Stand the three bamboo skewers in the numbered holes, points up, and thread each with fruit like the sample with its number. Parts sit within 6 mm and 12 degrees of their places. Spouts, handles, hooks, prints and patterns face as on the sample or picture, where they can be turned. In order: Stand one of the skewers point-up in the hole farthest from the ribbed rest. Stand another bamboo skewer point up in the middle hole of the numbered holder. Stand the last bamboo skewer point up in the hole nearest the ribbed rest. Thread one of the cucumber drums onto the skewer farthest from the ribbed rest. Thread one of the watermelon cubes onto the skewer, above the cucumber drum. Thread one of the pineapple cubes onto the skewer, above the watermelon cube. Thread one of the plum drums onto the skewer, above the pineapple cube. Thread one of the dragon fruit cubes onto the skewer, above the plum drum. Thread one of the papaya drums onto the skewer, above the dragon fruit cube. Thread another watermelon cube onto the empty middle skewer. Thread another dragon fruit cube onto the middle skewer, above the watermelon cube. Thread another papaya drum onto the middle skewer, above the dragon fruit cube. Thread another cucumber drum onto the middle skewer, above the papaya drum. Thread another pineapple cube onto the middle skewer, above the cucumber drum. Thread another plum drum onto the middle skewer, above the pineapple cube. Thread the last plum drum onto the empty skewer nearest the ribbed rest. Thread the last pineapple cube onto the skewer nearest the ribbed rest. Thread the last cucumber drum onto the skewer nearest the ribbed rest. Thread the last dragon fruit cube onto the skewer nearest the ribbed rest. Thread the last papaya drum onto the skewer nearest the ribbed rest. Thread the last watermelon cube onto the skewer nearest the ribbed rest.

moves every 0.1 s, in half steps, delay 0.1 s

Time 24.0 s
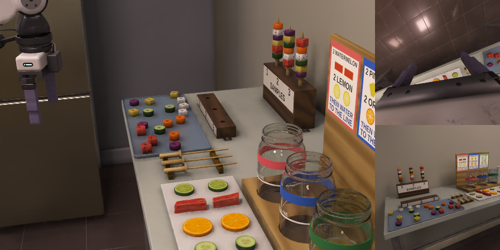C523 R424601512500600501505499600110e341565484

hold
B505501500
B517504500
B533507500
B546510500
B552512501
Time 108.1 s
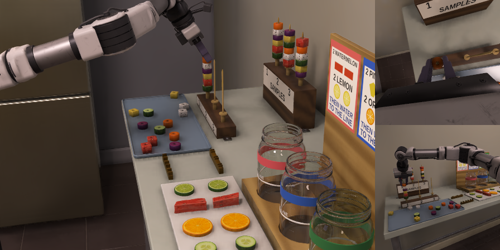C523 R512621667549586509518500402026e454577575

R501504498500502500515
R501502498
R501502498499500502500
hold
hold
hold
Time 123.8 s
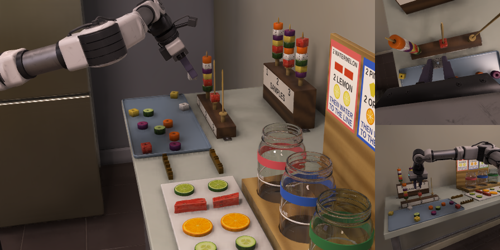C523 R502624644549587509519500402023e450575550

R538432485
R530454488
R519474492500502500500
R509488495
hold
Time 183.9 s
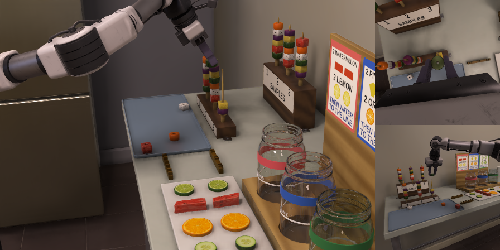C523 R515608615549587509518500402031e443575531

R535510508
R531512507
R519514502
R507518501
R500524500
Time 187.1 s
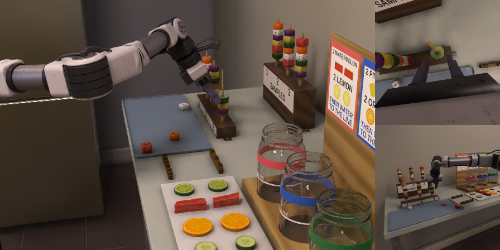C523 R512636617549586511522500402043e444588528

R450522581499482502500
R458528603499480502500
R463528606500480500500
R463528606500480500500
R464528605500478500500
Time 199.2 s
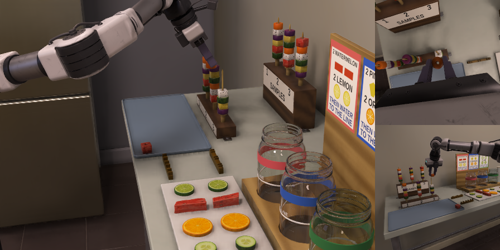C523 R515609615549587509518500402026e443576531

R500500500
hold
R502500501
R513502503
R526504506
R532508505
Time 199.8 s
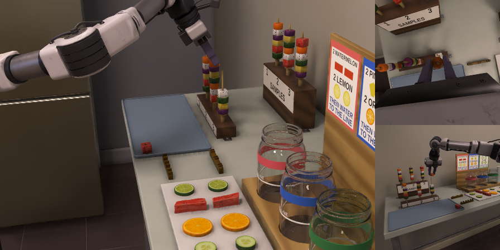C523 R517608615549587509518500402026e444576532

R527512504
R516514503
R506518502
R500522500
R500526500
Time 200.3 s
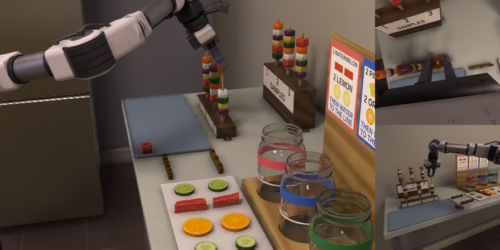C523 R522612616549587509518500402026e446578535

R500522500
R501520498
hold
hold
hold
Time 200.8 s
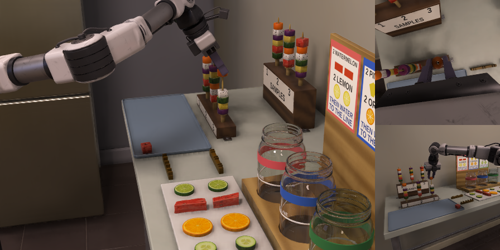C523 R522616616549587509518500402026e446580534

R500512500
R500522500
R500536500
R500546500
R500546500
R500538500
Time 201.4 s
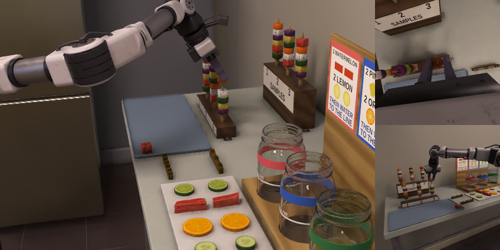C523 R522622616549587509518500402026e446583533

R500528500
R500522500
R500514500
hold
hold
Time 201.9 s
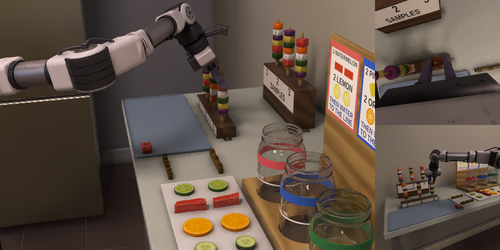C523 R522626616550586509518500402026e446585533

R500506500499500502515
R500504500
hold
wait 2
R500500500
R500498500
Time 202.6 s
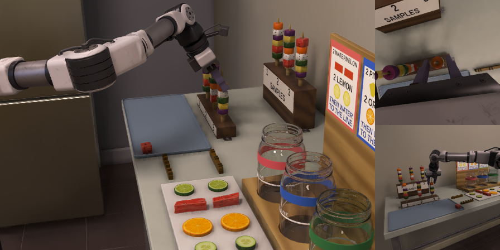C523 R522627616549587509518500402041e446585533

hold
hold
R488500498
R475500496500500500496
R453500488500498500500
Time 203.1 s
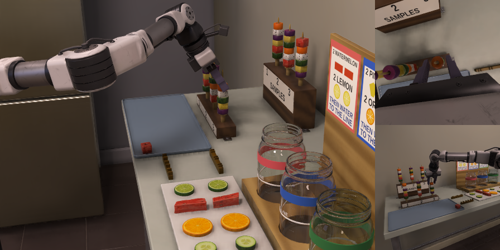C523 R521627616549587509518500402041e446585533

R433504482
R420518469500496500500
R417532456500494500500
R418540449500494503500e453526431
R419544447500494503500
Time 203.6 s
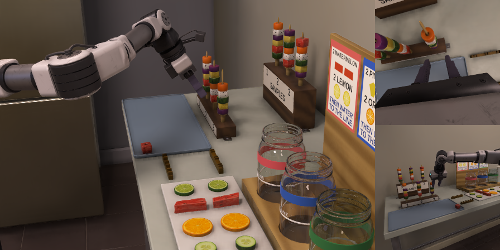C523 R502631608549586510521500402037e436587516

R419544447
R419544447500494500500
R422544447500494500500
R422544447499494502500
R428540452499496502500
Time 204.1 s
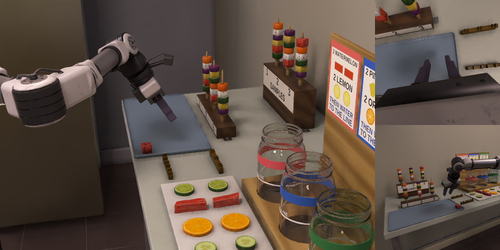C523 R483641595549586513526500403037e423593502

R439536461499496502500
R457528473
R474518484502498501500
R488510493502498501500
hold
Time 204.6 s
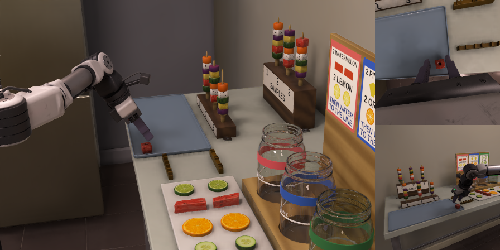C523 R469649586548587514529500404037e408597493

hold
R501500498
hold
R501508498500502500500
R501520498
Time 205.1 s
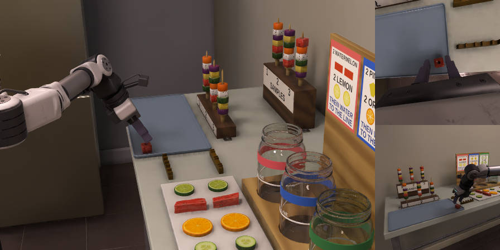C523 R469650585548587514529500404037e408598492

R501530498500502500500
R500532500500502500484
R500522500
R500510500
hold
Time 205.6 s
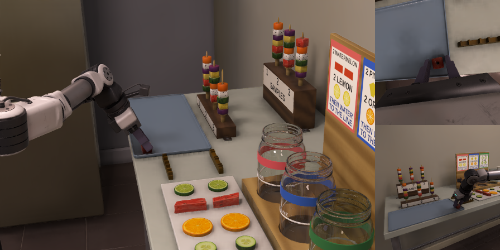C523 R469656585548587514528500404029e408601492

hold
hold
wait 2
R500490500
R500476500
R505452504
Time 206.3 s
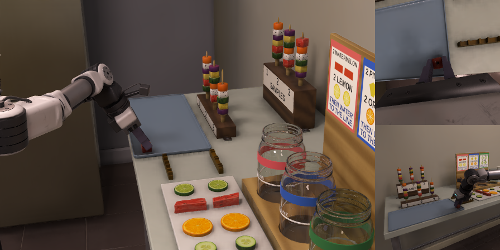C523 R469654585548587514528500404023e408600492

R514432508500502500500
R532424521500504500500
R550424530500504500500
R564430539500504500500
R570434544500504500500
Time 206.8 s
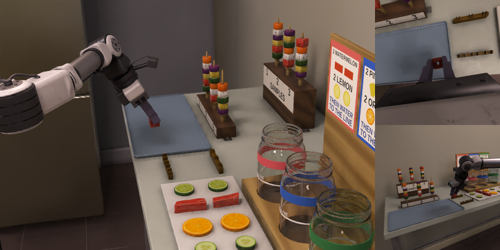C523 R478636591548587512525500403023e418590499

R572436545500504500500
R573436543498504499500
R571438542500504497500
R570438544501504498500
R573440543500504500500
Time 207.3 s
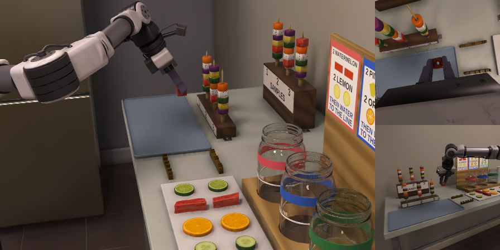C523 R497619603548587511521500402023e433580514

R574444545500504500500
R570454544501504498500
R564464539500504497500
R547476528
R529486518
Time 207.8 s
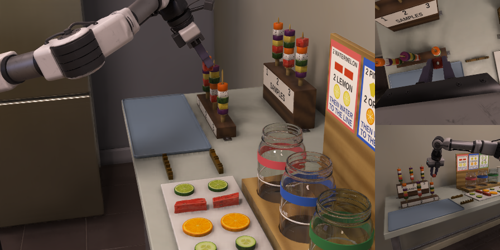C523 R514608614549587509518500402023e442574530

R512494507
R504498501
hold
hold
R513502503
R526504506
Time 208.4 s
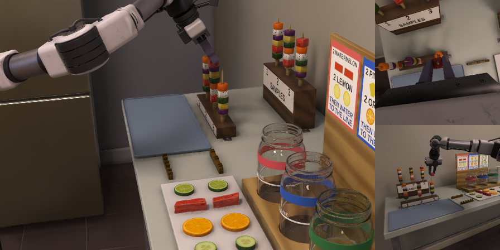C523 R516607615549587509518500402023e443574532

R531508507
R526510503
R516514503
R506518502
R500524500
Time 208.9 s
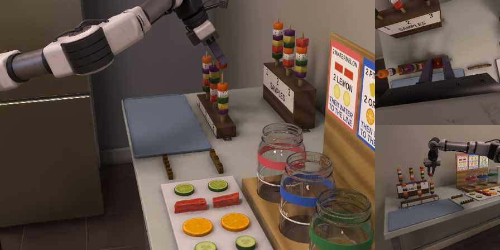C523 R522610616549587509518500402023e445576535

R498526499
R498520499
R501518498
R503514500
hold
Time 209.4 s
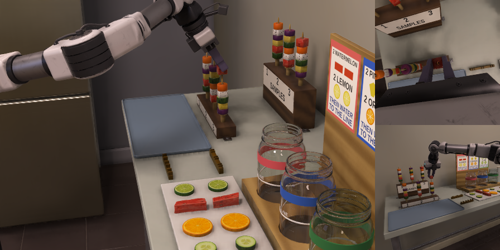C523 R522613616550586509518500402023e445578534

hold
hold
R500518500
R500528500
R500536500
R500538500
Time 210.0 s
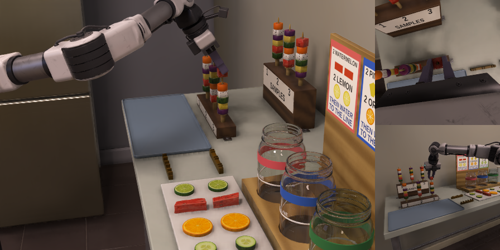C523 R522616616550586509518500402023e445579534

R500536500
R500530500
R500520500
R501514498
hold
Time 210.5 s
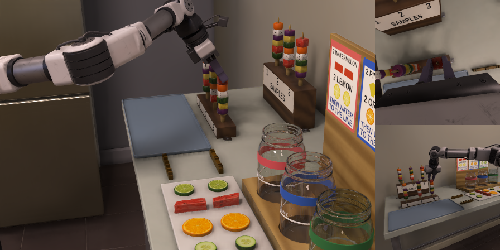C523 R522621616550586509518500402023e446581533

hold
R500508500500500503515
R500504500
hold
hold
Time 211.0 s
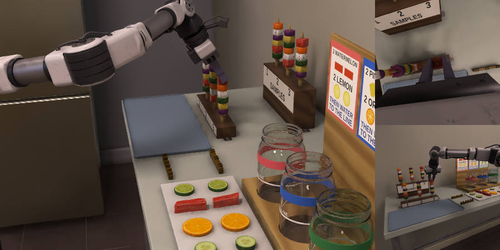C523 R522621616549586509518500402023e446581533

hold
hold
R500498500
hold
hold
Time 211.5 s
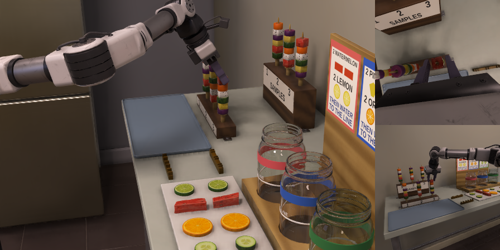C523 R522622616549587509518500402038e446581533

hold
R491500498
R480500496
R459498493
R444494490
R428480488
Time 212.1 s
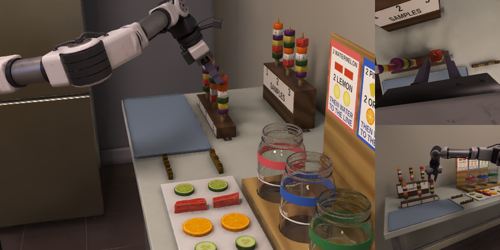C523 R514621615549587509518500402038e443580529

R423466487
R432460489
R446460490
R465468495
R480480496
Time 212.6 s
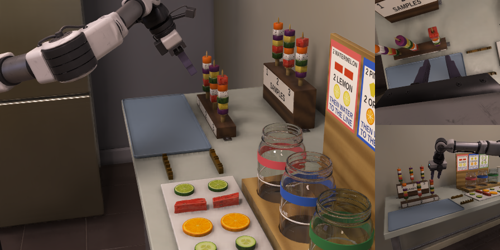C523 R498612612549587509518500402038e437574522

R491490498
hold
hold
hold
hold
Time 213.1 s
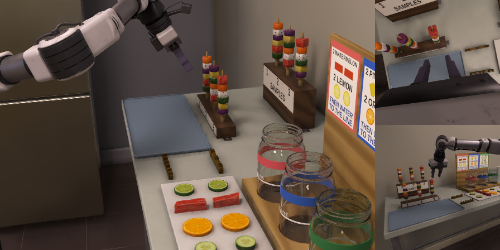C523 R497610611549587509518500402038e437574522

hold
hold
hold
hold
hold
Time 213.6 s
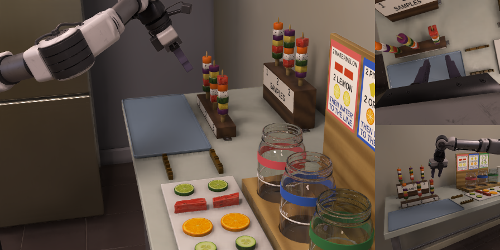C523 R497610611549587509518500402038e437574522

done
